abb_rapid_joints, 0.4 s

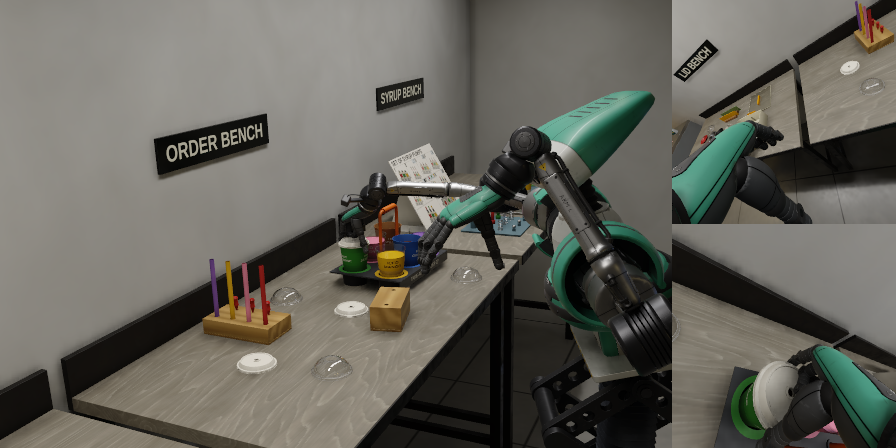R joints 103 65 -86 67 -120 70 -129, 633 -558 115, 0 0 -100, 70 -71 0, 73, tips 15 -13 123, 15 106 123, 6 44 74, -10 40 66, -21 39 60. L joints -37 87 108 118 101 -109 27, 341 386 367, 0 0 -100, -100 0 0, 96, tips 15 12 123, 21 -106 124, 4 -106 125, -13 -107 122, -28 -104 102. Torso joints 172. Base. Camera 378 1559 751, 14 -96 -26, -99 -13 -5
T_ROB_R: MoveAbsJ [103.2,65.2,-85.9,66.9,-119.7,69.7,-128.9], vmax, fine, tool0;
T_ROB_R: g_MoveTo 72.6;
T_ROB_R: Set_thumb [15.1,-12.6,122.9];
T_ROB_R: Set_index [15.0,106.2,123.4];
T_ROB_R: Set_middle [6.0,43.7,73.8];
T_ROB_R: Set_ring [-9.7,40.5,65.7];
T_ROB_R: Set_little [-21.0,38.7,59.7];
T_ROB_L: MoveAbsJ [-36.6,87.1,108.3,118.0,100.7,-109.5,27.0], vmax, fine, tool0;
T_ROB_L: g_MoveTo 96.0;
T_ROB_L: Set_thumb [15.1,12.0,123.1];
T_ROB_L: Set_index [21.1,-105.7,124.2];
T_ROB_L: Set_middle [4.0,-106.2,125.3];
T_ROB_L: Set_ring [-12.6,-106.9,121.5];
T_ROB_L: Set_little [-28.1,-104.4,102.2];
Set_torso [171.7];
Set_base [0.0,0.0,0.0];

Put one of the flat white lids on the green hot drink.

T_ROB_R: MoveAbsJ [100.9,64.8,-86.4,65.9,-119.6,67.1,-128.2], vmax, fine, tool0;
T_ROB_R: g_MoveTo 72.2;
T_ROB_R: Set_thumb [15.2,-12.3,123.0];
T_ROB_R: Set_index [15.0,105.8,123.4];
T_ROB_R: Set_middle [6.0,43.7,74.8];
T_ROB_R: Set_ring [-9.7,40.6,65.7];
T_ROB_R: Set_little [-20.7,38.7,59.7];
T_ROB_L: MoveAbsJ [-36.8,87.8,108.1,117.9,100.5,-109.4,27.4], vmax, fine, tool0;
Set_base [-0.1,0.1,0.0];
